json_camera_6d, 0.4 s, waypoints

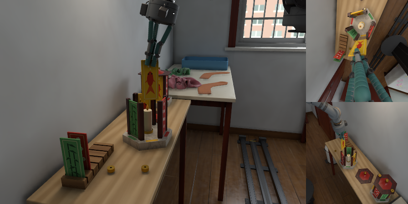R -9 -137 823, -24 94 26, 71 -1 70, 10. Base. Camera 1214, -1 -95 -31
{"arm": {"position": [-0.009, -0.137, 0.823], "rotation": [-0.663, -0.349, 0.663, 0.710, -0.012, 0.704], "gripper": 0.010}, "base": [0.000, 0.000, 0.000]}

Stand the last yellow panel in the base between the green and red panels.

{"arm": {"position": [-0.008, -0.128, 0.826], "rotation": [-0.663, -0.348, 0.663, 0.710, -0.011, 0.704], "gripper": 0.009}, "base": [0.000, -0.001, 0.000]}
